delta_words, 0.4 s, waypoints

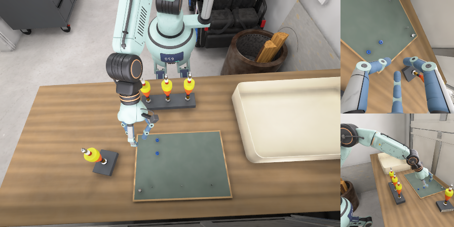R -137 561 196, -1 87 -50, -89 -23 -38, 32, tips 0 -24 146, 21 12 146, -21 12 146. Base. Camera 689, -3 89 46, 100 4 0

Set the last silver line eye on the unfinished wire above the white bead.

R down 72 near 140 tipnear 12 ccw 7 tipleft 1 open 1t500500500i500500500m501499500 B500500500
